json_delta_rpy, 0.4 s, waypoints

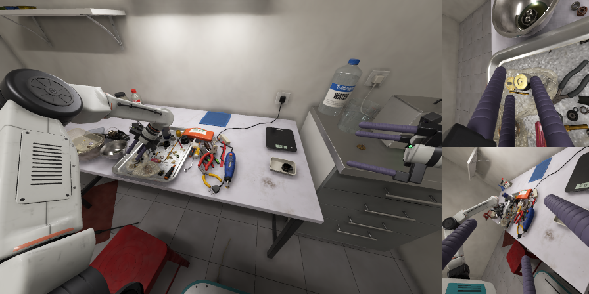R 545 -287 1053, 44 86 -24, 87 -48 -13, 116. L 561 560 805, -41 58 -70, 90 13 -41, 44. Camera 137 19 1314, 74 17 -65, 23 -97 0

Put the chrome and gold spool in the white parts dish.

{"right": {"position": {"x": -0.5, "y": -0.4, "z": 0.1}}, "left": {"position": {"x": -1.8, "y": 3.3, "z": -25.1}, "rotation": {"roll": 0.0, "pitch": -0.1, "yaw": -0.1}}}
